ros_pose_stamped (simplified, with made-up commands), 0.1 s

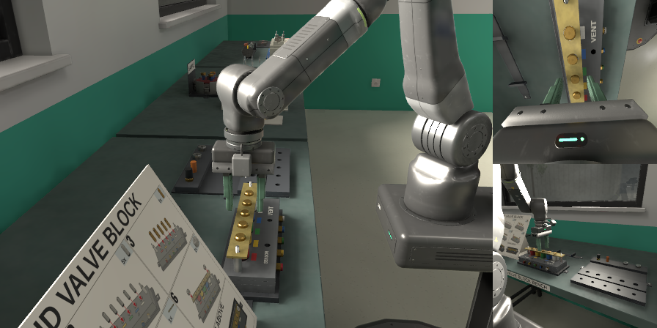R 487 188 925, 0 0 -100, -100 2 0, 47. Base. Camera 413 902 1316, 9 -91 -40, -100 -9 -1
pose: {position: {x: 0.4873, y: 0.1883, z: 0.9247}, orientation: {x: 0.701, y: -0.713, z: 0.000, w: 0.001}}
gripper: {position: 0.0475}
base: {forward: 0.0000, left: 0.0000, turn_left: 0.000}

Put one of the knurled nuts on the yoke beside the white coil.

pose: {position: {x: 0.4934, y: 0.1728, z: 0.9541}, orientation: {x: 0.678, y: -0.735, z: 0.000, w: 0.000}}
gripper: {position: 0.0375}
base: {forward: 0.0000, left: 0.0001, turn_left: 0.000}
